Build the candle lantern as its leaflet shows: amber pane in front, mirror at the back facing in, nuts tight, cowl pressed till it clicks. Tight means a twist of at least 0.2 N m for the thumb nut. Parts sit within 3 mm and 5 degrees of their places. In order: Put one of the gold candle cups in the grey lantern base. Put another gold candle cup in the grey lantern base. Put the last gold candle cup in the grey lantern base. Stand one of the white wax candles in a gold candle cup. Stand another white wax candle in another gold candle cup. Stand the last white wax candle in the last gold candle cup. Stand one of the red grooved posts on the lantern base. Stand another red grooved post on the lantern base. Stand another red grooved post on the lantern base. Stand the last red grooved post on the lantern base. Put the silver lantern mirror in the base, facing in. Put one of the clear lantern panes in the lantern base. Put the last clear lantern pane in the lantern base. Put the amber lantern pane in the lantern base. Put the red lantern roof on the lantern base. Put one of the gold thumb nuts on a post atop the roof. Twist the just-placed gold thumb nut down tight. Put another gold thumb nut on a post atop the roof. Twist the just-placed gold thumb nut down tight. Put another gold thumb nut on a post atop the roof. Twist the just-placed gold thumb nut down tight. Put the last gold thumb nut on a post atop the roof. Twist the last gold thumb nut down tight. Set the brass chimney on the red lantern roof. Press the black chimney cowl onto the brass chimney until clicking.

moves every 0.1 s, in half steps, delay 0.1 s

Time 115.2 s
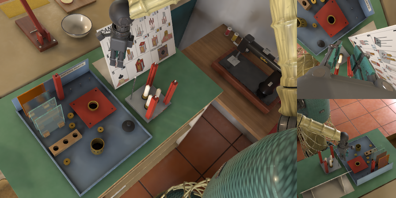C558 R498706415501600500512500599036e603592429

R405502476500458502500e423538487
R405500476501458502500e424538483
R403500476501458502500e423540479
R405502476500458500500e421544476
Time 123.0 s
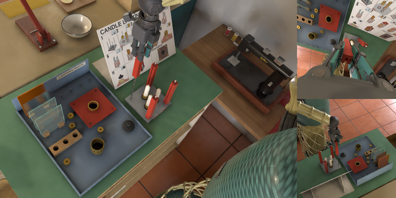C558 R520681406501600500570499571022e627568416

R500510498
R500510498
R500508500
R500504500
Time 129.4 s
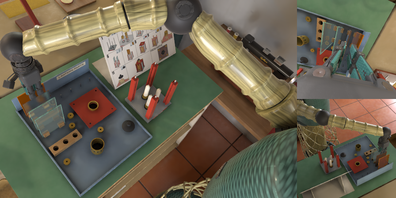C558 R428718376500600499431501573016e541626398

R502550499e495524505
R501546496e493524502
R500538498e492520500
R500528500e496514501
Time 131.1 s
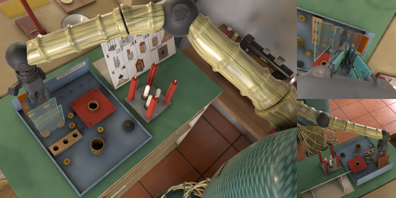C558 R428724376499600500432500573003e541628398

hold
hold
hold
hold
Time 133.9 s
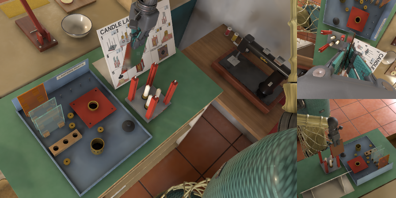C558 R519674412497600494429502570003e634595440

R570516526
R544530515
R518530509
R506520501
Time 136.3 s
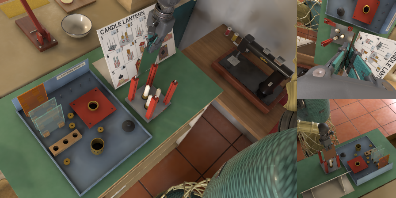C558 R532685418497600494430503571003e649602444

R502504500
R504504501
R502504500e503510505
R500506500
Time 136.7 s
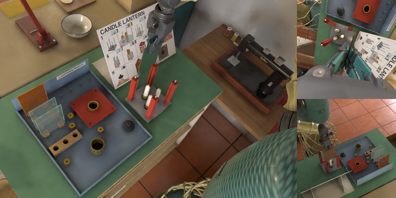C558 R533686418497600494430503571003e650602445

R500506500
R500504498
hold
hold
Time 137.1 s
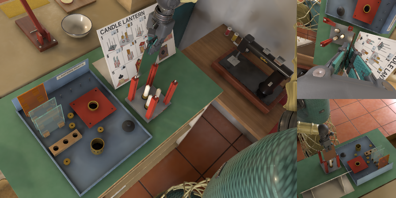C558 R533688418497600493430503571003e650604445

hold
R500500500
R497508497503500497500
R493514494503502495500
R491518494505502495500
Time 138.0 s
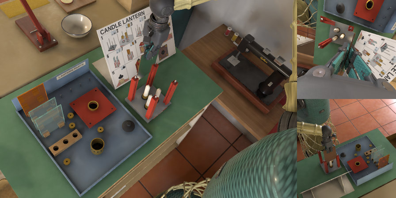C558 R531694416501600497430503572003e644602445

R498564500
R498572500
R500574500
R500576500
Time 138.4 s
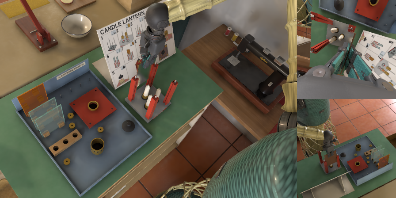C558 R531709416502600497430503571003e639605446

R498572500
R500562500
R500548500
R500534500
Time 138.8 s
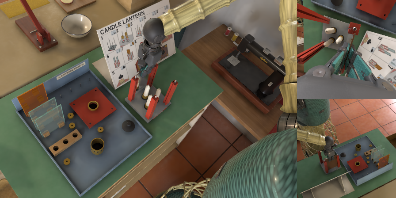C558 R531725416501600497430503571003e632610448

R498522500
R498510500
hold
hold
R500500500
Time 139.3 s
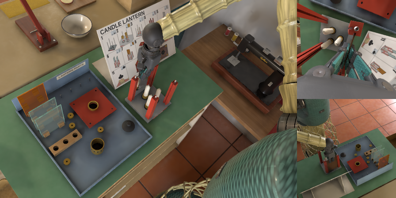C558 R531728416501600497430503571003e631611448

hold
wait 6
R500500500500500500510
R500500500500500500509
hold
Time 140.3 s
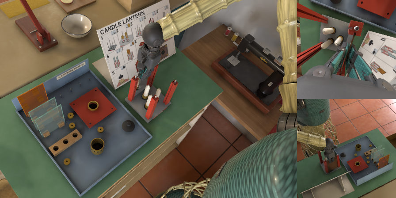C558 R531728417501600497430503571015e631611448

hold
R499492498
R499472498
R495448495
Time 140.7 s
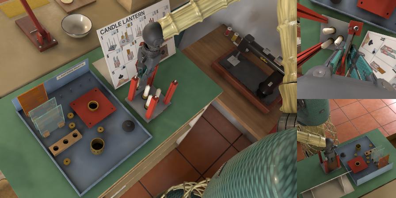C558 R531727417501600497430503571015e631611448

R483428487e505472487
R463424476e487470484
R437448462e446472478
R416476450e412478474
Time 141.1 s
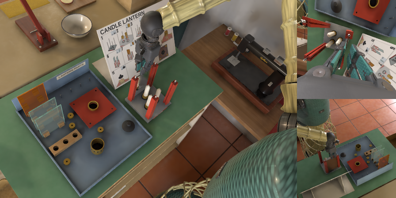C558 R525712413501600497430502571015e631605445

R408494446e400486471
R408498446502502500500e402492470
R410496447501502502500e405496466
R411496445e408498465
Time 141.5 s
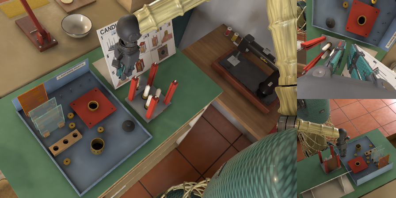C558 R506710401502600498431502572015e610601438

R409498444e410502463
R406498446e411506459
R408498446e414508456
R410496447501500502500e416510455
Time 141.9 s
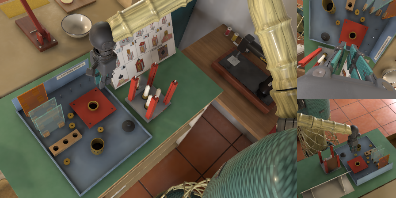C558 R486710389502600498431502572015e590601429

R410496447e419512453
R410498447e419516451
R408498446501502502500e422518448
R408498446e423522446
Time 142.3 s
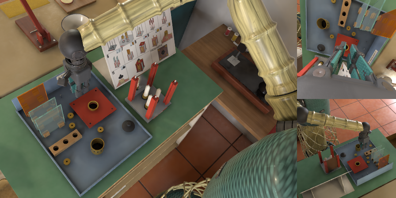C558 R466709377501600499431502572015e571604418

R410496447e426524442
R414500450e430526441
R427514455e440532450
R446524468
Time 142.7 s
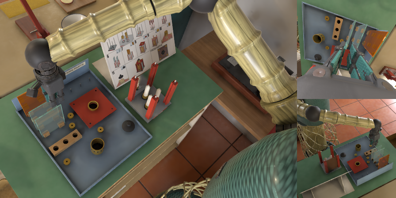C558 R446709365501600499431501573015e555610405

R472528487
R494522499
R501512502
hold
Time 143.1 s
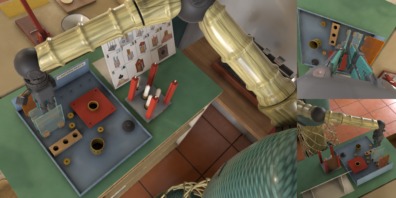C558 R441714362501600499431501573015e548615400

R500500500
hold
hold
hold
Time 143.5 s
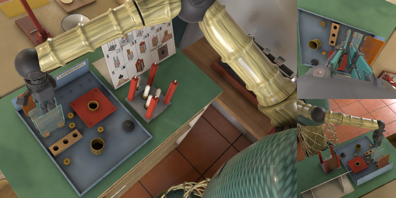C558 R441714362500600499431501573015e548615400

hold
R501520494500500500503
R502540490501500502504
R500550492e489524501
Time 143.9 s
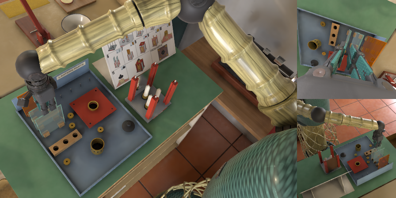C558 R442717361500600500431500573018e547615400

R499548496
R500548500
R502542500
R500528498
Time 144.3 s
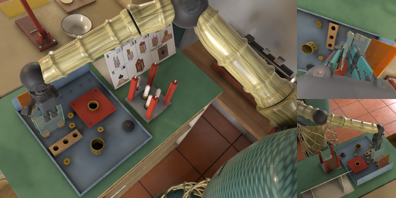C558 R441728361499600500431500573019e545621400

R500514498
R500506500
hold
hold
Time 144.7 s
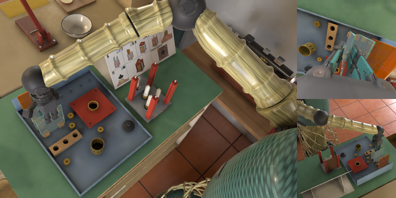C558 R441731360499600500431499573019e544623399

R500500500500500500481
hold
hold
hold
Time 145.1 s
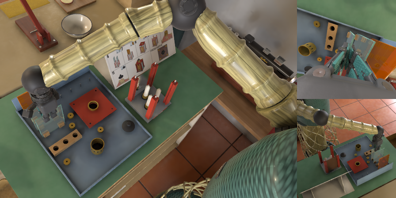C558 R441731360499600500432500573003e544623399

R502496500
R502478500
R500458500e508482502
R500452498e510480502
R500456498e508482500
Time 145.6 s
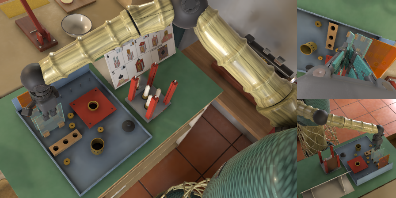C558 R441727361499600500431500573003e545620400

R500474498
hold
R500500500
hold
hold
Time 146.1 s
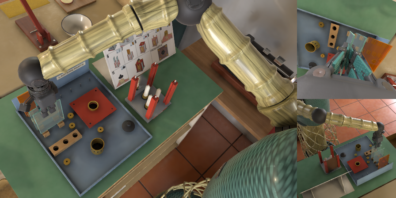C558 R441721360499600500431500573003e546618400

hold
R504472501500502500500
R512446503500506500500
R533428510500516500500
R555428518500526500500e554438524
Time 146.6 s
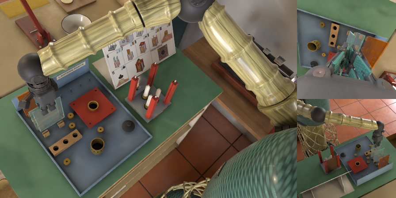C558 R442716361499600500433499574003e549614400

R572438526500534500500e568436533
R585456531500540500500e575436531
R589464532500544500500e578436528
R590462528498544500500
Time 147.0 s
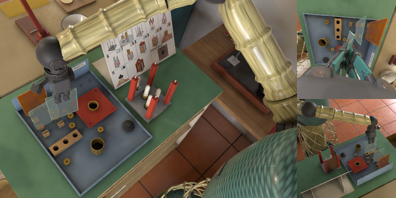C558 R457703366498600501453498588003e563599406

R591462531498544500500
R591464533500544500500
R591464533500544500500e587446513
R591464531500544500500e589452514
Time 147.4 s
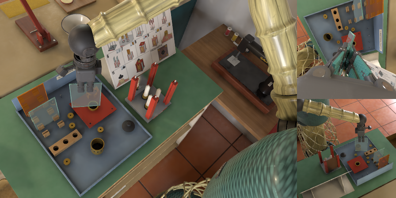C558 R479694375497600501490498599003e586582411

R591466531498544501500
R591464533498544501500
R591464533498544500500
R589464530500544500500e594460496
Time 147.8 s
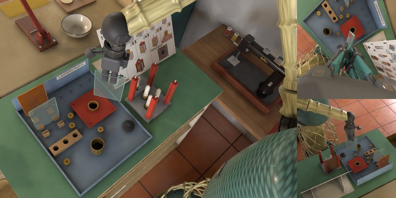C558 R497687381495600501519500598003e602574413

R589464530500544500500e598464495
R591464533498544500500e599466492
R591464533498544501500e602470488
R587470530500542502500e596474487
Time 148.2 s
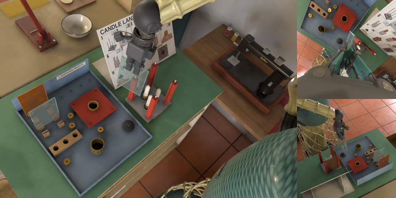C558 R517680388495600502550501586003e624566412

R567492521500534500500e566484490
R542516514498522500500e530494495
R517522508499510498500e507500498
R503516503500504498500e496500499
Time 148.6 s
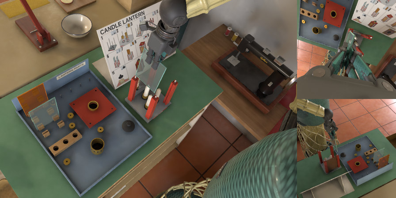C558 R532678393493600502570503571003e639562410

hold
hold
hold
hold
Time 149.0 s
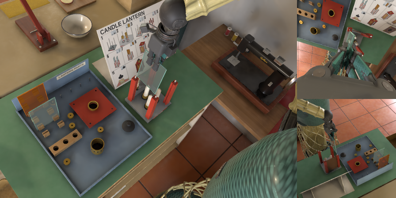C558 R532680394494600502571502570003e638562410

hold
hold
R497504497502500499500
R494510499503502497500
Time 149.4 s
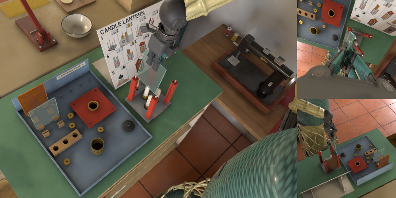C558 R532680394494600502571502570003e638562410

R494512499
R498512500
R502512500
R502510499
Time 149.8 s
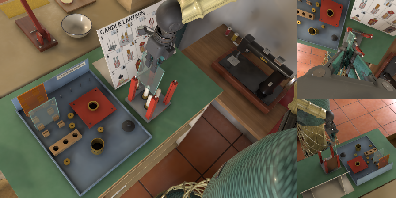C558 R531683394496600504572500569003e635562409

R500506498
hold
hold
hold
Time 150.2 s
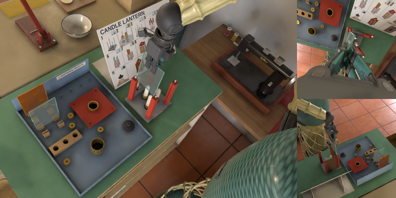C558 R531684394496600504572500569003e634562409

hold
R498500500
hold
hold
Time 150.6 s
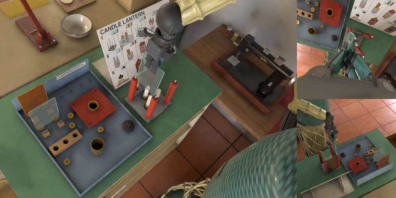C558 R531684394496600504572501569003e634562409

hold
R502500499
R502502499
R502504500
R500506500
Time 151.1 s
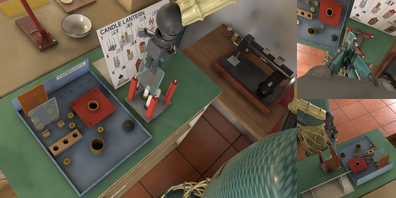C558 R532685394496600504572500569003e634562409

R501506496
R503504495
R503504497
R500506498
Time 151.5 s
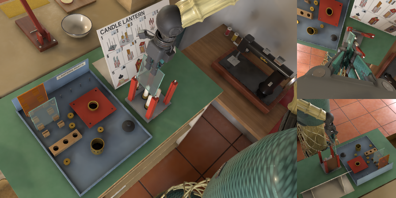C558 R532686394496600504572501569003e633562409

R500506498
R500504498e499504506
R500502498
hold
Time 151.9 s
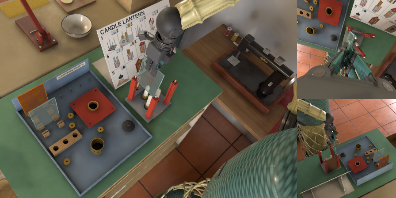C558 R532688393496600504572500569003e633562409

hold
hold
R498502501499500498500
R495510503497498497500
R493518504495498497500
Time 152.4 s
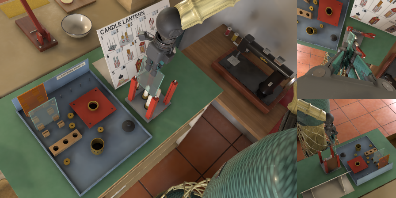C558 R532688394496600503572500570003e631563411

R492520506495498495500
R495522505
R496526501
R498540500498500500500
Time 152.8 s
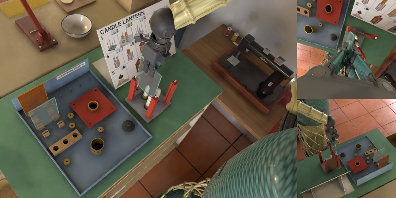C558 R530693395499600500571500571003e628566413

R498558500
R498570501
R500574502
R500574500
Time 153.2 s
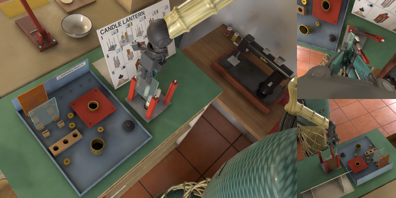C558 R530705395500600499571501570003e620569414

R500574500
R498568500
R498556500
R498540500
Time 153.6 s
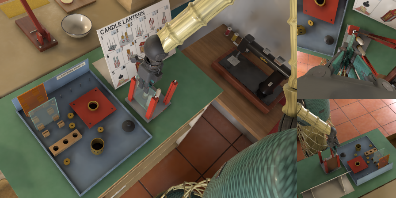C558 R530722395500600499571501571003e608573414

R500528500
R500516500
R500506500
hold
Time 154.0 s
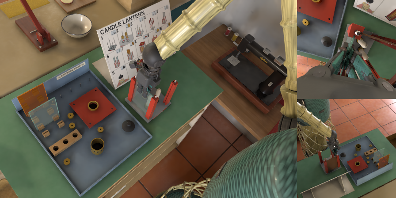C558 R530728395499600499571501571003e602575413

hold
R500500500
hold
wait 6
R500500500500500500510
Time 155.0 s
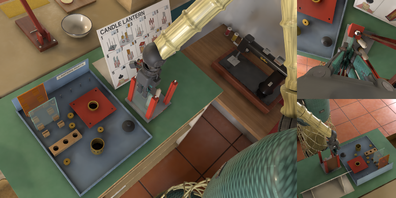C558 R531728395499600499571501571003e602575413

R500500500500500500509
hold
hold
R500494498
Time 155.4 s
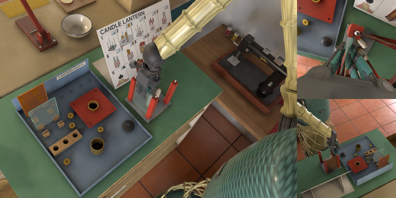C558 R531729395499600499571501571015e602575413

R499474498
R495450497500498498500
R483428494500492498500e543482500
R465424491500484500500e534492504
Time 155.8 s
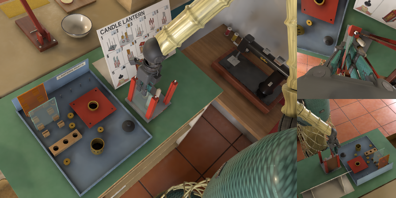C558 R529718394500600500569500573015e608572413

R438446485500472500500e496508509
R413474478500460500500e454528511
R399492475500456498500e436538509
R400498473500456500500e430542507
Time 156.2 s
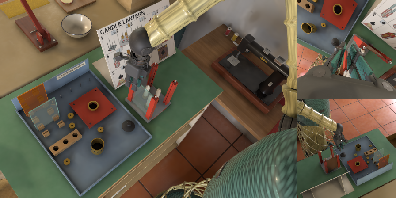C558 R514711391500600500550500586015e605574414

R403498474500454502500e431542505
R403496474500454502500e432544502
R401498473500456500500e431546497
R401498473502456500503e432546493
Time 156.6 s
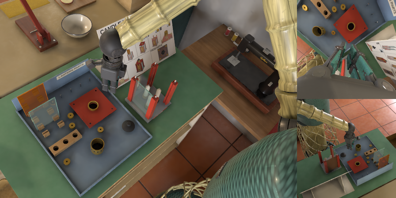C558 R493710385501600499518501598015e590583415

R401498473501456502500
R403498474500454502500
R403496476500454502500
R401498475500456502500e433552481
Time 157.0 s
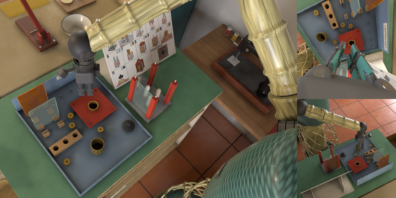C558 R468709378501600500479501598018e570596411

R401498473501456502500e432554477
R403498474501456502500e431554471
R403496474500456502500e431554464
R407502475500458502500e433554461
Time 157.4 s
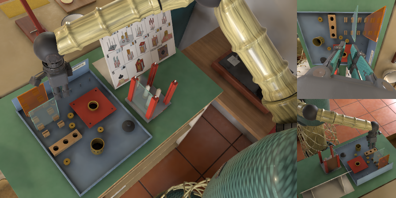C558 R449709373501600500451501587018e558606407

R424516481501466502500e445550466
R446526487501474502500e457546475
R473526493501486502500
R492520498
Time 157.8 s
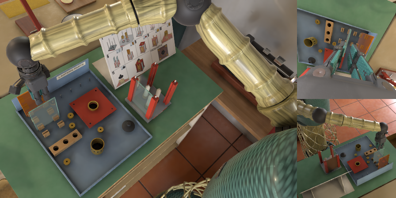C558 R434713369501600500432501573018e545619398

R502510500
R502504500
hold
hold
